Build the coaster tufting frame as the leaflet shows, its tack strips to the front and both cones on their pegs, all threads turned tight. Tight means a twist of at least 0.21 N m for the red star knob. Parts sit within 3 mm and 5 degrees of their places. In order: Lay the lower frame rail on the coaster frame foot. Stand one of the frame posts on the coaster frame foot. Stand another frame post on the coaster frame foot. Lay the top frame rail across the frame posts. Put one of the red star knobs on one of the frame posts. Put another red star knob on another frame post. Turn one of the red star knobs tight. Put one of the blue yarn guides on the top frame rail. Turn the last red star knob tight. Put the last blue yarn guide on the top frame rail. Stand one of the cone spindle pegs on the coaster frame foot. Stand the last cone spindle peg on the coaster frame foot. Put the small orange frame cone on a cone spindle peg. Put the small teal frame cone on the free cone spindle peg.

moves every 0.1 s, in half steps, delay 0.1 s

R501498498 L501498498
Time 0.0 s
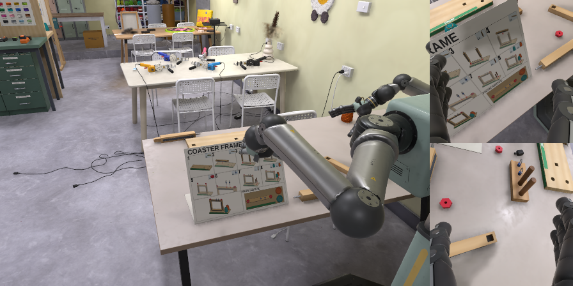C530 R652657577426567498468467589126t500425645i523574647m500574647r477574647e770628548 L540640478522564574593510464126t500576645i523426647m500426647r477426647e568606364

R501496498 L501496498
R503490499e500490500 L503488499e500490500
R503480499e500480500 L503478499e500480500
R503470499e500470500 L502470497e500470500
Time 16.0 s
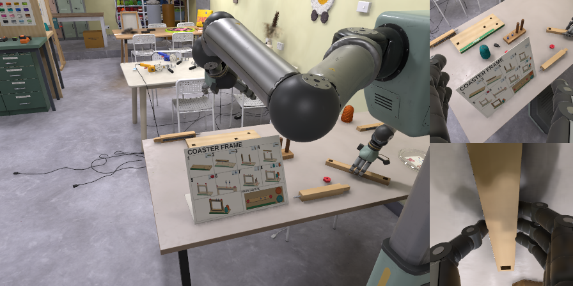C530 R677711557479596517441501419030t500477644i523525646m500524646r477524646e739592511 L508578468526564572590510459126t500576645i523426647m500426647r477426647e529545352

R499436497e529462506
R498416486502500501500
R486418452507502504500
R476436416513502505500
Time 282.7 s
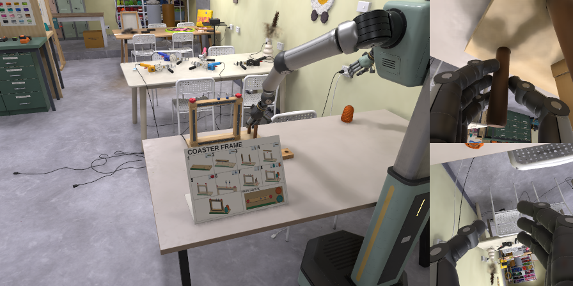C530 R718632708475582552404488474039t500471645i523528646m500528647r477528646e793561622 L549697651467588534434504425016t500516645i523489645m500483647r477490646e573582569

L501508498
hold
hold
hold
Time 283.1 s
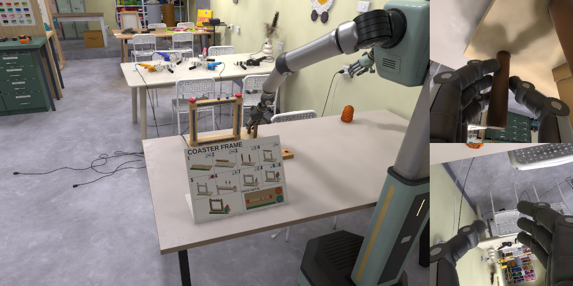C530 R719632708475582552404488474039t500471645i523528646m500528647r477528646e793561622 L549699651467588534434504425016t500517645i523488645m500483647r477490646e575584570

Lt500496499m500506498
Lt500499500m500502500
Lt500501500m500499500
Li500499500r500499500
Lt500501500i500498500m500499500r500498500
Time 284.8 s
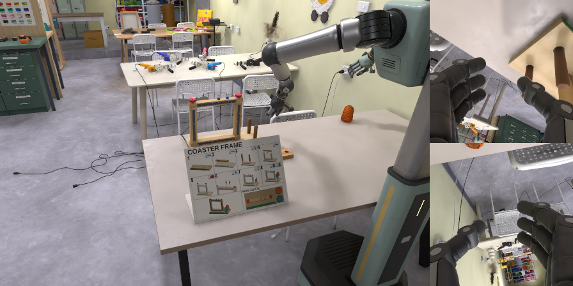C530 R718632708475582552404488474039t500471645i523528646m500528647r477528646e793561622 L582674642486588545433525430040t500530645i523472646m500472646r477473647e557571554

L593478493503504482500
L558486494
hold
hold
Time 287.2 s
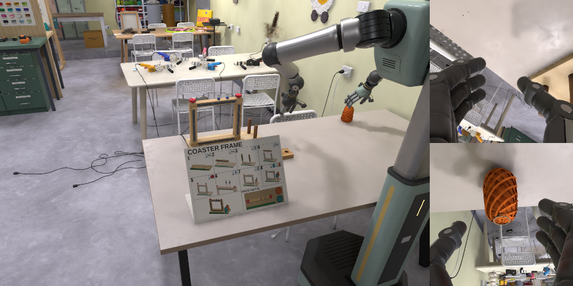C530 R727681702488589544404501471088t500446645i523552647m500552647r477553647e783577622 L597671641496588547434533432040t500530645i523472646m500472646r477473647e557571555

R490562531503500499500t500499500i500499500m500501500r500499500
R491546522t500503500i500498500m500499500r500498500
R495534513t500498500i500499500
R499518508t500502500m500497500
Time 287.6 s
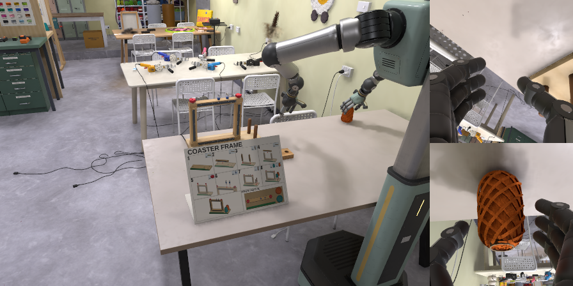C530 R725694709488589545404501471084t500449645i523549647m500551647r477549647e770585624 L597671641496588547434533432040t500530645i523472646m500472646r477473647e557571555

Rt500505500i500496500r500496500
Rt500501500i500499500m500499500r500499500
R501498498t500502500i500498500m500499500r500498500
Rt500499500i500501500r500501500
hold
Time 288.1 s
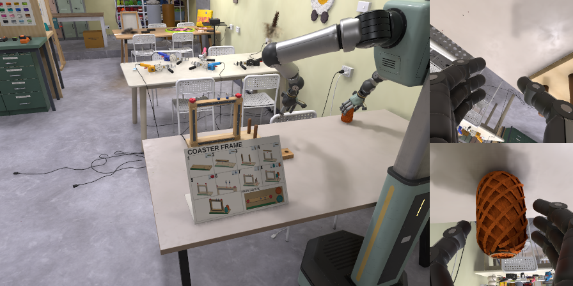C530 R725696710488589545404502471080t500451645i523547647m500548647r477547647e766587624 L597671641496588547434533432040t500530645i523472646m500472646r477473647e557571555

hold
Rt500501500i500498500m500499500r500498500
Rt500505500i500494500m500496500r500494500
Rt500508500i500491500m500492500r500491500
Rt500511500i500489500m500490500r500489500
Rt500509500i500490500m500488500r500490500
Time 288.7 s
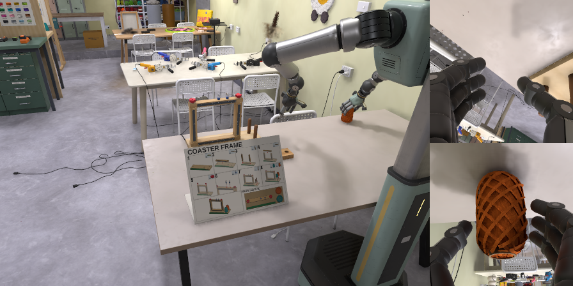C530 R725696710488589545404502471073t500454645i523542647m500545647r477542647e766587624 L597671641496588547434533432040t500530645i523472646m500472646r477473647e557571555

Rt500508500i500495500m500495500r500495500
Rt500504500i500496500m500495500r500496500
Rt500503499i500499500m500498499r500499500
Rt500509498i500496499m500494499r500496499
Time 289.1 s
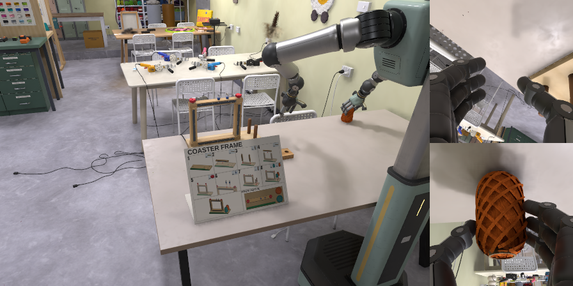C530 R725696710488589545404502471058t500461645i523534647m500538647r477534647e766587624 L597671641496588547434533432040t500530645i523472646m500472646r477473647e557571555

Rt500515497i500493499m500491499r500493499
R499494497t500516497i500492499m500490499
R501482498t500517497i500490499m500487498r500493499
R501468498m500486498
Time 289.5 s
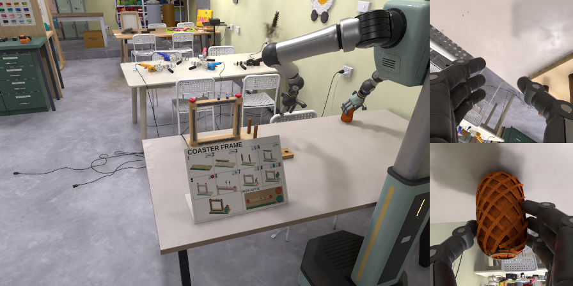C530 R725695710488589545404502471056t500464645i523533646m500538647r477530646e766587624 L597671641496588547434533432040t500530645i523472646m500472646r477473647e557571555

R501450496i500490498
R499432497t500516497
R501412498499500502500
R501400498500498504500t500515497i500492498m500488498r500495499e543450506
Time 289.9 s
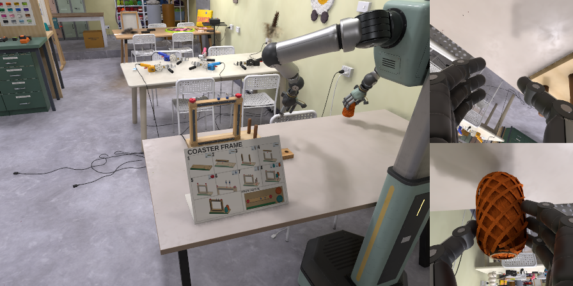C530 R725683710488588545404502471056t500464645i523532647m500537647r477530646e773582625 L597671641496588547434533432040t500530645i523472646m500472646r477473647e557571555

R501400498
R501412498501500503500t500514497r500496499
R499446497501500503500i500492499
hold
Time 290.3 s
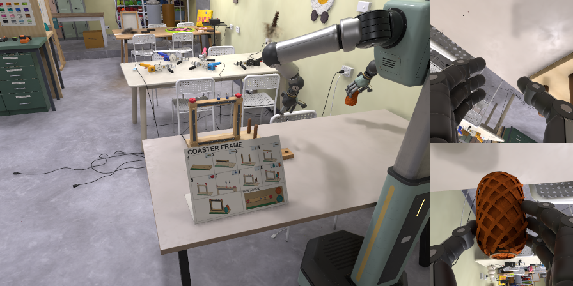C530 R725664710485588546404499471056t500463645i523532646m500537647r477530646e783572625 L597671641496588547434533432040t500530645i523472646m500472646r477473647e557571555

hold
hold
hold
hold
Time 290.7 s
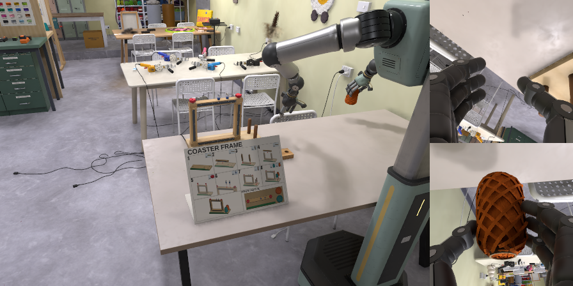C530 R725663710485588546404499471056t500463645i523532647m500537647r477529646e783571625 L597671641496588547434533432040t500530645i523472646m500472646r477473647e557571555

L498460484503502499500
L494420472505502498500
L491398467510500497500
L493394463510500497500e467450453
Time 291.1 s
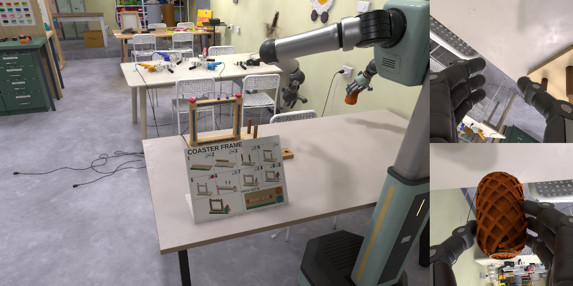C530 R725663710485588546404499470056t500463645i523532647m500537647r477529646e783571625 L597660638498587549434536434040t500530645i523472646m500472646r477473647e553567550

L493390463510500497500e469446452
L493388463510500497500
L494396466509502499500
L494408470507502498500
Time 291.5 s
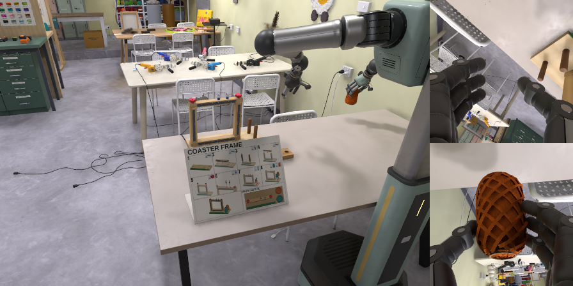C530 R725663709485588546404499471056t500463645i523532647m500537647r477529646e783571625 L595635630499583556435542437040t500530645i523472646m500472646r477473647e546556538

L496444481503500499500
L498480493
hold
hold
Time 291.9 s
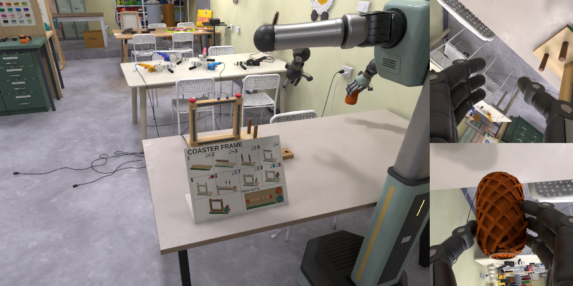C530 R725663709485588546404499471056t500463645i523532647m500537647r477529646e783571625 L595626627500582558435544438040t500530645i523472646m500472646r477473647e544551532

hold
R501496496 B500505503
B499514510
B499525517
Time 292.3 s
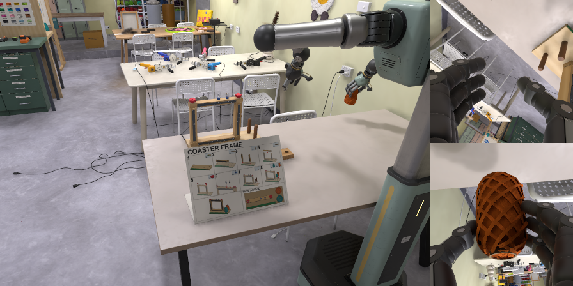C530 R723663710484588546405499470056t500463645i523532647m500537647r477529646e782571625 L593626626499582558435543437040t500530645i523472646m500472646r477473647e544551531

B498535523
B497544528
B497551533
B496556537
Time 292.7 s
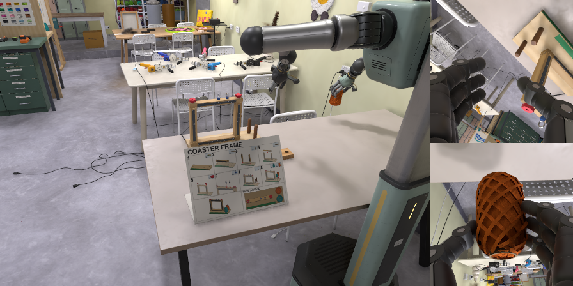C530 R692663705481588544407499463056t500463645i523532647m500537647r477529646e762571625 L570626612495582557440544433040t500530645i523472646m500472646r477473647e530551515

B495562542
B495565544
B495566544
B495565544
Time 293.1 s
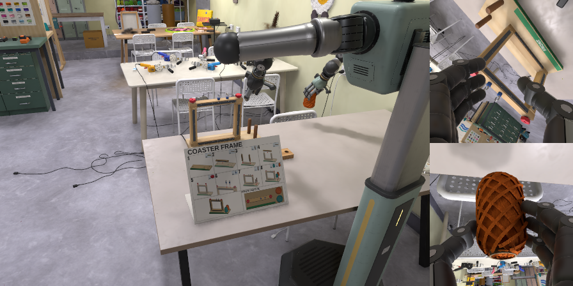C530 R645663693476588542413499451056t500463645i523532647m500537647r477529646e725571622 L535626585488582556449543426040t500530645i523472646m500472646r477473647e507551485

B495564543
B496561541
B496554536
B496548532
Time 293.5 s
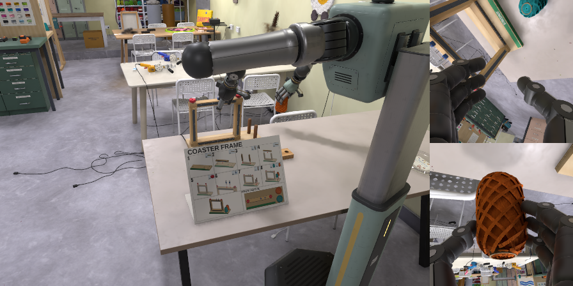C530 R597663673471588538420500441056t500463645i523532647m500537647r477529646e685571614 L501626552481582555459544420040t500530645i523472646m500472646r477473647e488551450

B497540527
B499531521
B499522515
B499511508
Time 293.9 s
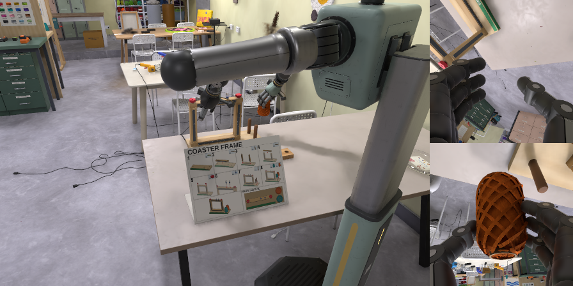C530 R571663659468588536424500435056t500463645i523532647m500537647r477529646e660571606 L485626531477582553465544417040t500530645i523472646m500472646r477473647e478551427

hold
hold
hold
hold
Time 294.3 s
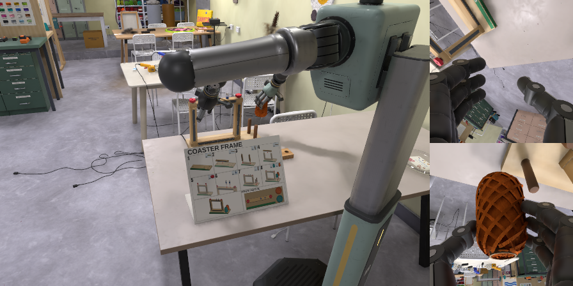C530 R569663659468588536425499434056t500463645i523532647m500537647r477529646e657571605 L484626530476582553466544417040t500530645i523472646m500472646r477473647e476551423

hold
R523482477500502497500
R549472462
R559470460500502497500
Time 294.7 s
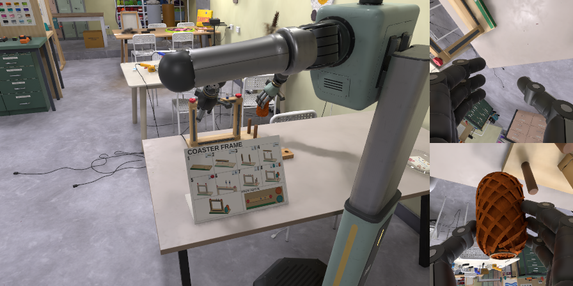C530 R572661656469588536424500435056t500463645i523532647m500537647r477529646e659570605 L483626530476582553466544417040t500530645i523472646m500472646r477473647e477551422

R551474466500502497500
R528486480
hold
hold
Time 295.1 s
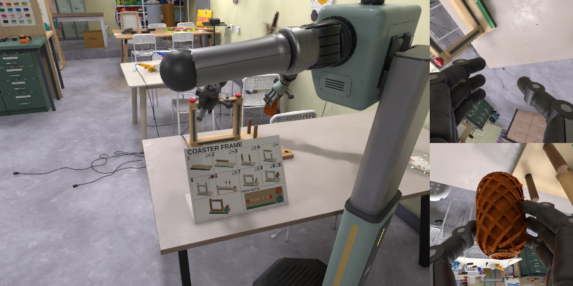C530 R581657650470588536424501435056t500463645i523532647m500537647r477529646e670567604 L484626530476582553466544417040t500530645i523472646m500472646r477473647e476551422

hold
hold
hold
R504496499
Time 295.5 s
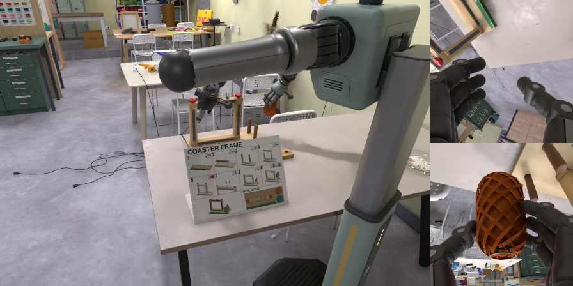C530 R580657650471589536424501435056t500463645i523532647m500537647r477529646e669567604 L483626530476582552466544417040t500530645i523472646m500472646r477473647e476551422

R504496499
R503498500
hold
L501498499
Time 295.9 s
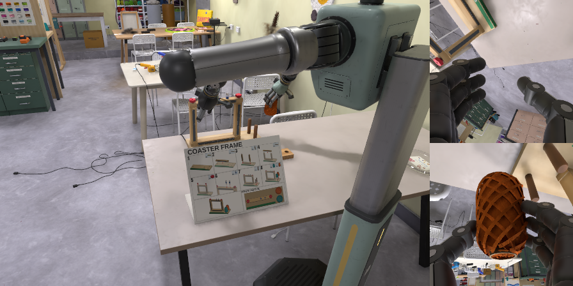C530 R580657651471588536424501435056t500463645i523532647m500537647r477529646e670567604 L483626530476582553466544417040t500530645i523472646m500472646r477473647e476551422

hold
R482498499
R446502500
R419504504500500497500
R407508506
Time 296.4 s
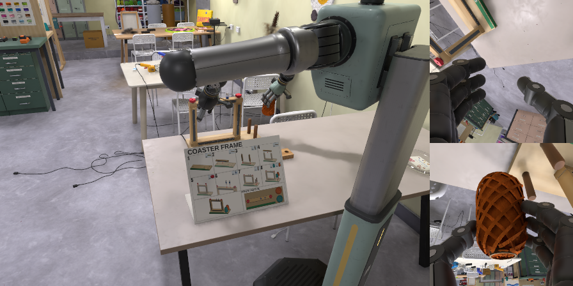C530 R575658651470588536424501435056t500463645i523532647m500537647r477529646e665568605 L484625530476582553466544417040t500530645i523472646m500472646r477473647e476551422

R414510504
R431512501500500500500
R451510501
R467514499
